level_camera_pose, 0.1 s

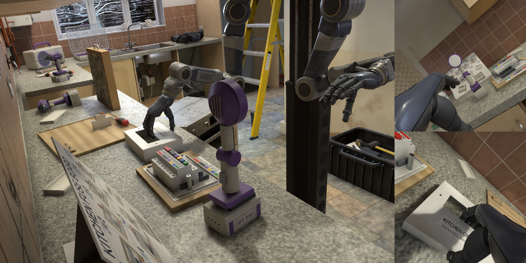R -180 445 1141, 0 100 2, -87 1 -50, 63, tips 16 8 124, 21 86 125, 4 85 125, -12 88 122, -27 83 109. L 348 312 847, -56 76 -31, 67 64 37, 96, tips 15 12 123, 21 -106 124, 4 -106 125, -13 -107 122, -28 -104 102. Base. Camera 1402, -4 37 93, 99 10 0
R455611535500600502413501450063t500500500i500500500m500500500r500500500l500500500 L587578462444576469567564537096t500500500i500500500m500500500r500500500l500500500 B500500500

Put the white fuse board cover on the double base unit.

R455612535500600502413501450049t500501500l500501500
